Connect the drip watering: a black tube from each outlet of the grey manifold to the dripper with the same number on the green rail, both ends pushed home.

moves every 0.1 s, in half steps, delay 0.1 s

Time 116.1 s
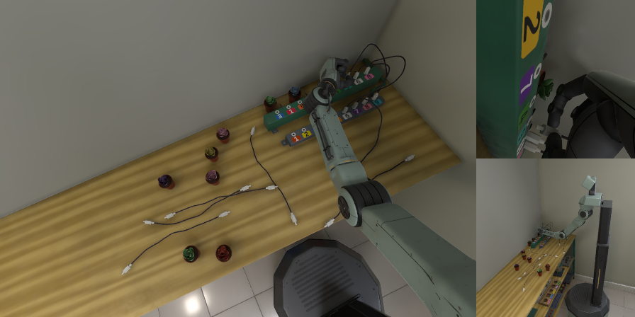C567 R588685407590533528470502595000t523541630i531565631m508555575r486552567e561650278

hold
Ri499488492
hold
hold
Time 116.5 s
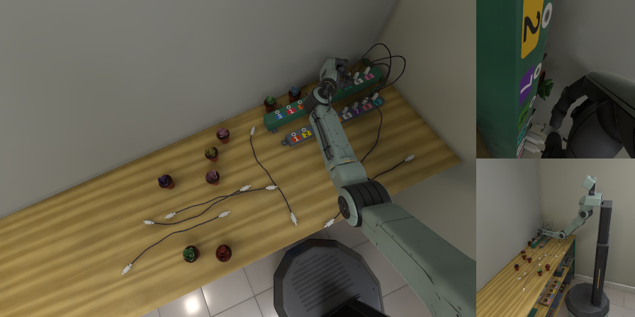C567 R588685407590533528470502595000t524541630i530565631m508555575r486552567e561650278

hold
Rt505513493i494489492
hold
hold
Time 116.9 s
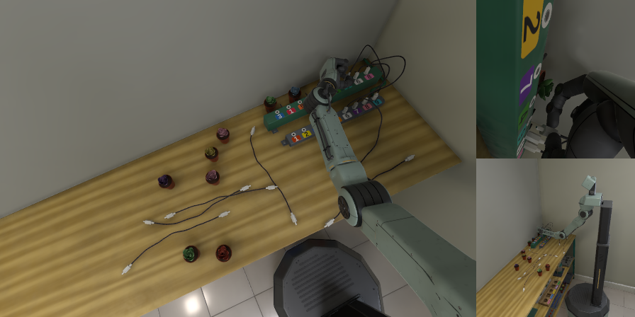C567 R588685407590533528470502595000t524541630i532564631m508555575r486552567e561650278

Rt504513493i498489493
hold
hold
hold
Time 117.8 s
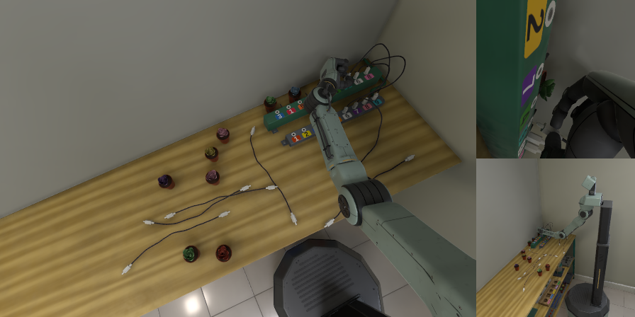C567 R588686407590533528470502595000t525541629i528566631m508555575r486552567e561649279

R505512504
R502512501
R500512500
R500512500t503514492i499488492
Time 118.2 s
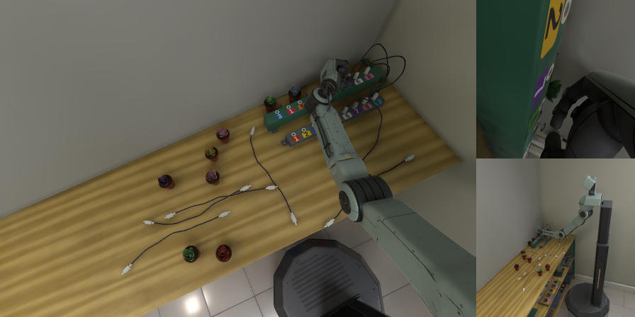C567 R589688408590533528470502595000t525541629i528566631m508555575r486552567e561648281

R500512500t504517491i500486491
Rt505520489i502484490
Rt506523488
Rt506525486i504481488
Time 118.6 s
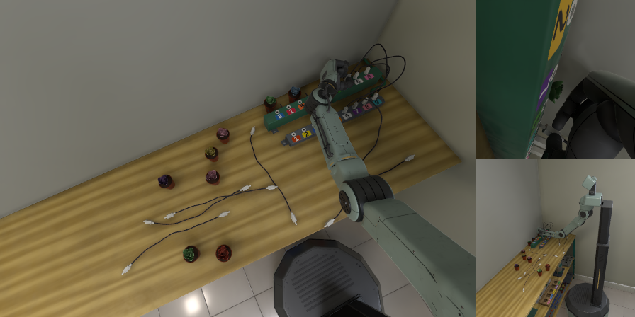C567 R589689408590533528470502595001t523540629i525566631m508555575r486552567e561647281

Rt507527484i505479486
Ri505479485
hold
hold
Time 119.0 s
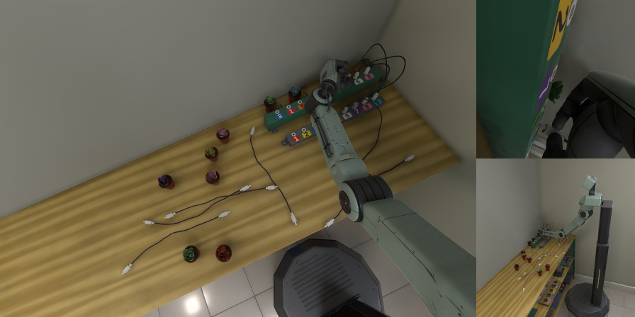C567 R589689408590533528470502595000t523541629i525566631m508555575r486552567e561648281

hold
R497508496
R494510490
R493510488
R492508489
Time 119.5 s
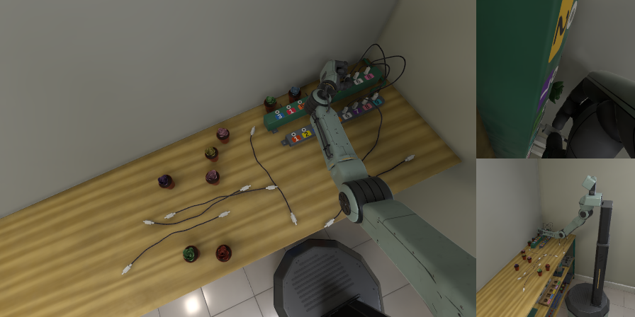C567 R588689407590533528470502595000t523541629i525566631m508555575r486552567e561648280

R492514489
R495518491
R496524489
R494530488
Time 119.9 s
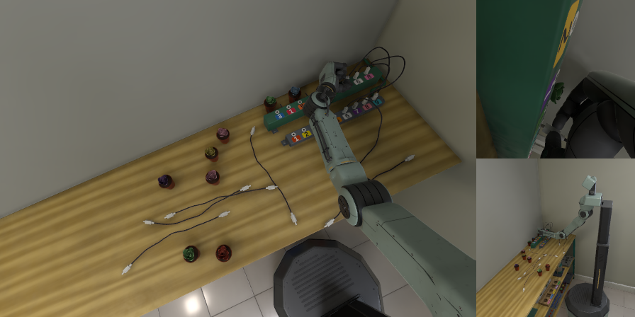C567 R588690406590533528470501595000t525542629i525566631m508555575r486552567e561650279

R495534487t501524484i505477483
R497538488
R497540488
R499536488
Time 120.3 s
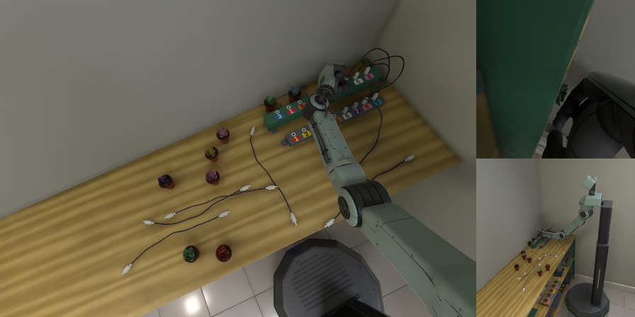C567 R587692406590533528470500595000t522545629i524569632m508555575r486552567e560650279

R499536488
hold
hold
R499522493
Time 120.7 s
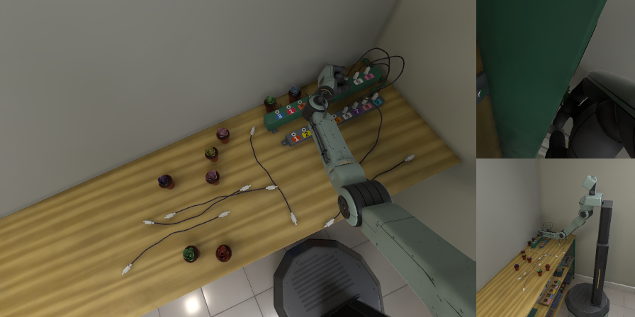C567 R587692406590533529470500595000t520545628i524569632m508555575r486552567e560649279

R500510496
R501502498
R501494498
hold
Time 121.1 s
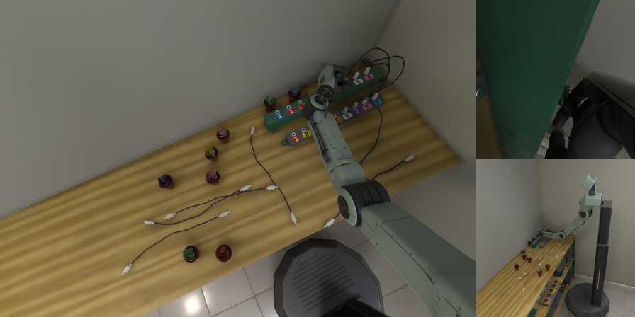C567 R587692406590533528470501595000t521545628i524569632m508555575r486552567e560650278

R499496497
hold
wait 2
R499498497t502512493i503486492
R501500498t499500500i500499500
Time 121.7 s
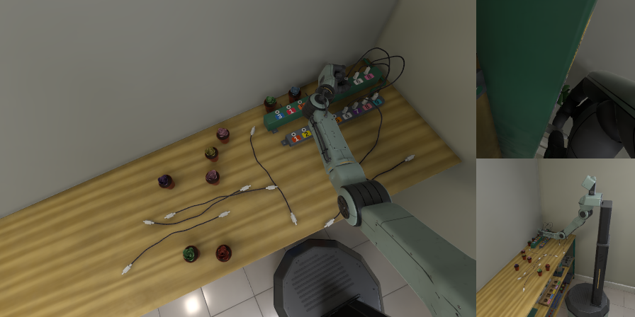C567 R587692406590533528470502595000t522545629i525569632m508555575r486552567e560650278

Rt499499500i499500500
Ri498501500
Rt500498500
R500498500i500501499
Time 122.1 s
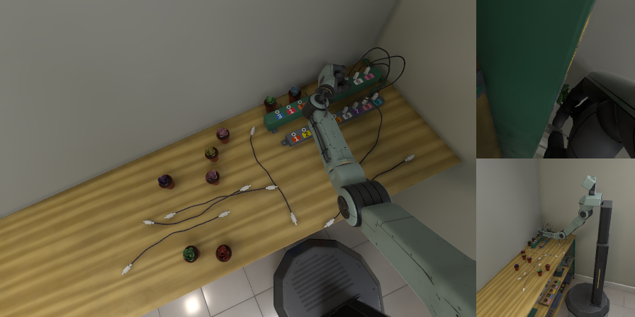C567 R587692406590533528470501595000t522544629i524570633m508555575r486552567e560650278

R490490493t500495500i499505499m500500501r500500501
R479482488497500501500t500492500i499509498m500499506r500498505
R472476480496498505500t501491501i499509498m500497509r500497508
R469470472493496510500t500495500i499505499m500498509r500497508
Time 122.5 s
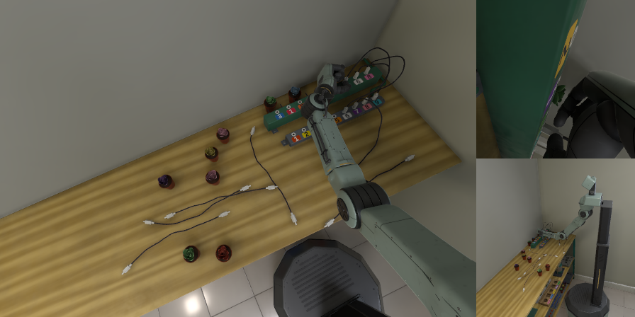C567 R585690404590534528470502595007t522539629i524575632m508554577r486551569e560651277

R473468463489494515500t500498500m500500507r500499506
R478468457487494518500i500499500m500501505r500500504
R479468450483492523500
R476466442481492526500m500500502
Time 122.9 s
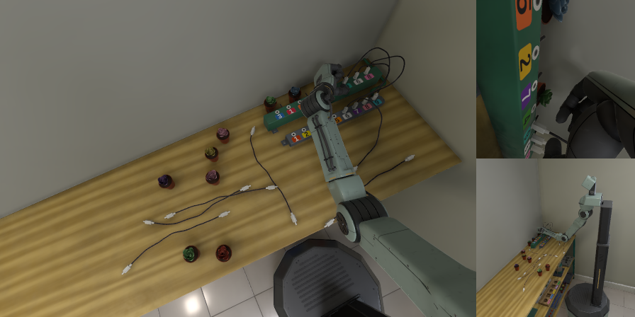C567 R579684397585545529465506594014t522534629i523580630m508553587r486548578e560657269

R474468433480490528500r500500501
R476474420477490529500
R482482412476490528500
R486494403476492528500
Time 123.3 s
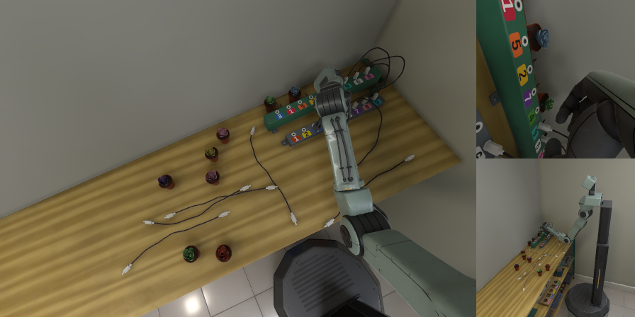C567 R573678382571565527455511589013t522534629i523579630m508553589r486548580e563662261

R491502398478492527500
R494506395478492527500
R494510395476492526500
R494512395476494526500
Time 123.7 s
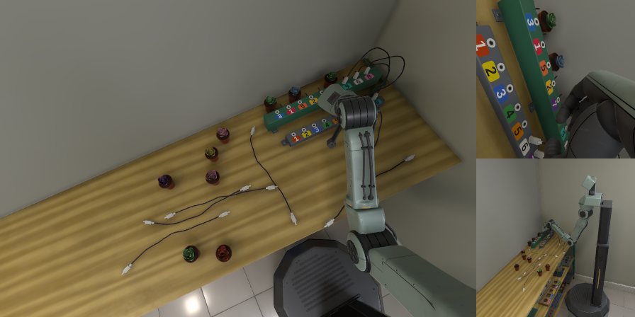C567 R569678360553582521445515582013t522534629i523579630m508553589r486548580e567667251

R493512397476494526500
R493510397476492526500
R494510395478492527500
R494512395480492528500
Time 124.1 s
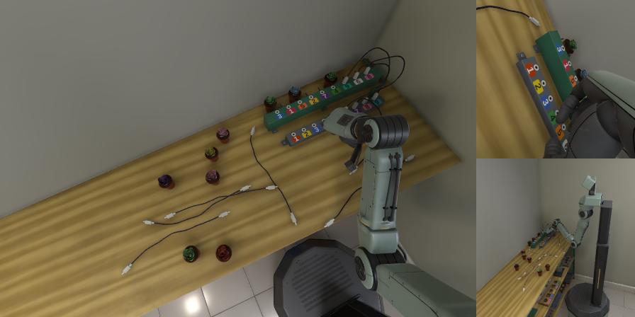C567 R566681336535593511437515576013t522534629i523579630m508553589r486548580e571670240

R494512395483494527500
R494512395485496528500
R494514395486496529500
R494520395486496529500
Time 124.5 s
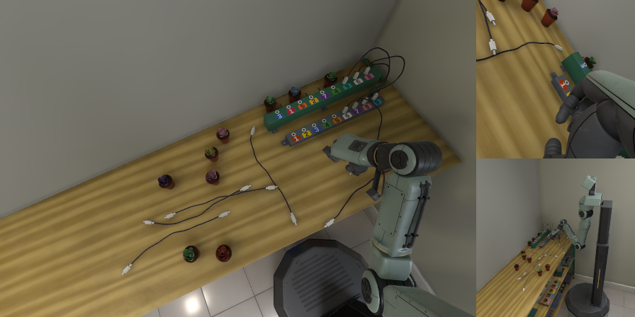C567 R564683313515599502429509570013t522534629i523579630m508553589r486548580e573673225

R494532400486496529500
R494548409482494529500
R494558424478494527500
R494558446478492523500
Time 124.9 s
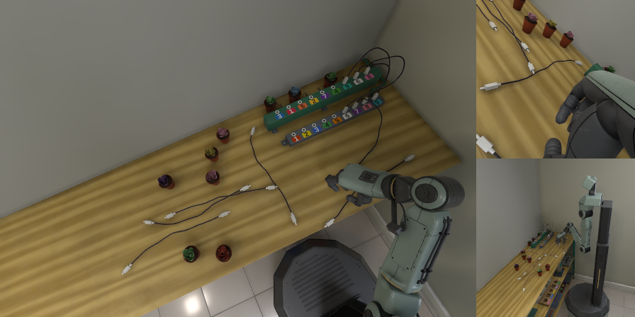C567 R561689291493599493425500566013t522534629i523579630m508553589r486548580e569674206

R496546467480490515500
R498532481485492508500
R499522488488494506500
R499516488491494505500
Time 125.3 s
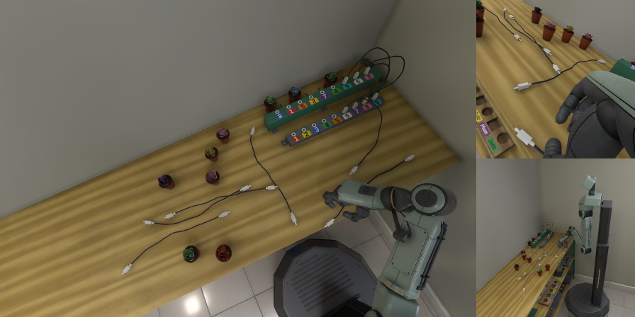C567 R560699281481596478421499562013t522534629i523579630m508553589r486548580e567673203

R499510493494496504500
hold
hold
hold
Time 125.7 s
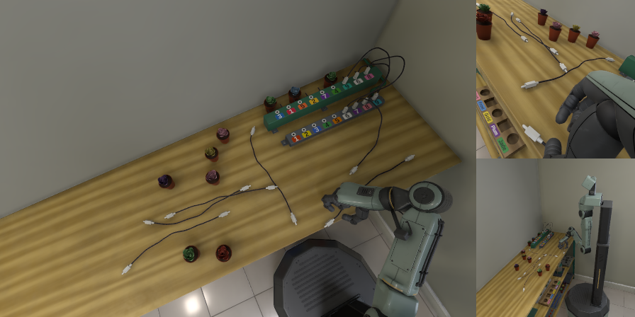C567 R559702280480594473419499559013t522534629i523579630m508553589r486548580e568674204

R490512489497500501500
R479524479495502502500
R478530476495504502500
R482532483496504503500t500501500i500498500
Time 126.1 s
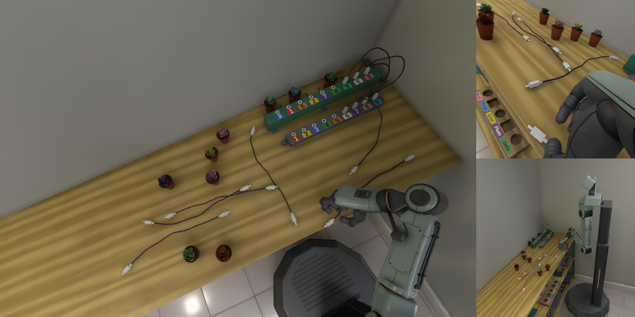C567 R557704277479593471420500560013t522534629i523579630m508553589r486548580e567673202

R489528490t500505500i500495500
R497522496
R500514500i500495500
Ri500495500
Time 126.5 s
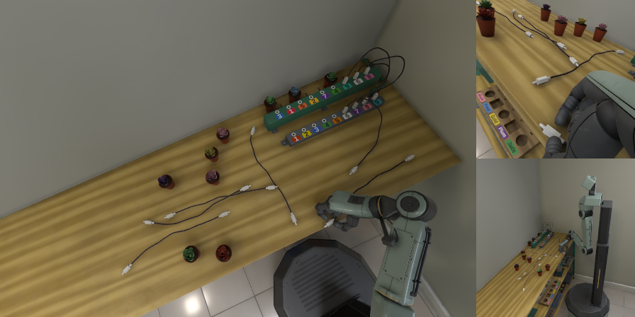C567 R555710275477593470421500561008t522537629i524575631m508553589r486548580e566673197

Rt500497500i500495500
Rt500496500i501495500
Ri500495500
Ri500495500
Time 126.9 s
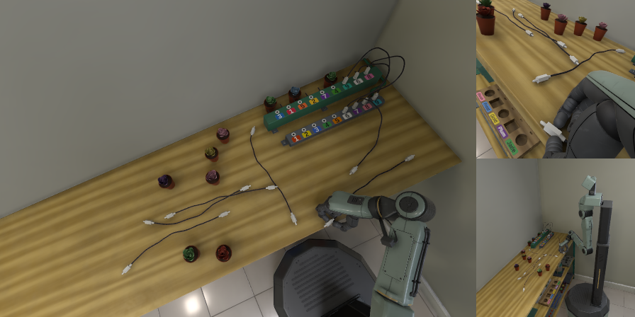C567 R555711275477593470421500561006t522536629i524570631m508553589r486548580e565673197

Ri500495500
Rt501503499i501497498
Rt501505499m500500498r500500498
Rt501506498i501497498m500500497r500500497
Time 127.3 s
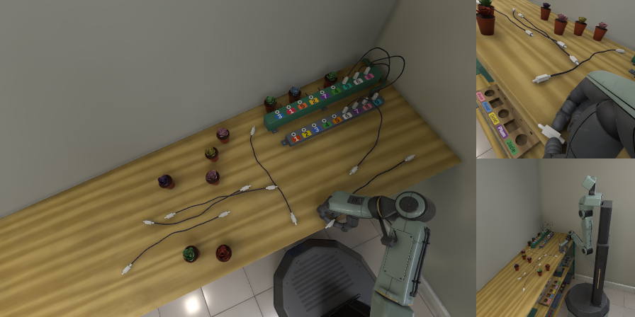C567 R555711275477593470421500561005t522535629i525565631m508553589r486548580e565673197

Rt500504499m500500497
Rt500505499i500495499m500500497r500501497
Ri500494498
R499498502497502496500t501506498i501493497m500500498
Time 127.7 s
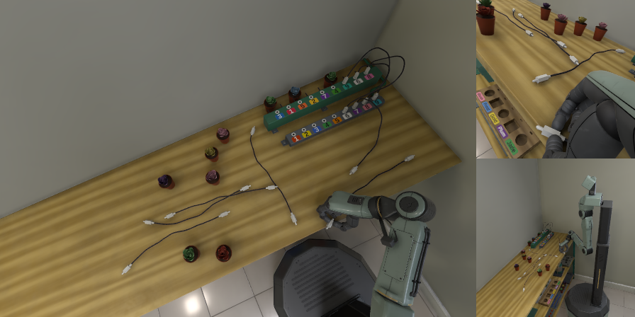C567 R555711275477593470421500561002t522538628i525565630m508553586r486549576e565673197

R498496508492502489500t501507497r500500499
R496490514492504485500
R493482514492506483500t501508497i501493496
R491474515495508478500t501509497
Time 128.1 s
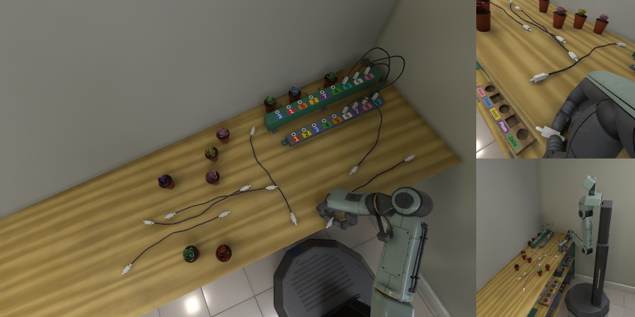C567 R554710276483593467422508562001t522538629i525564631m508553584r486549575e567673199

R490466517499510473500i501492496m500500499r500500499
R490460517505512471500t502510496i502491495
R489458515510512469500m500500498
R488458512515514467500t501511495i502489493
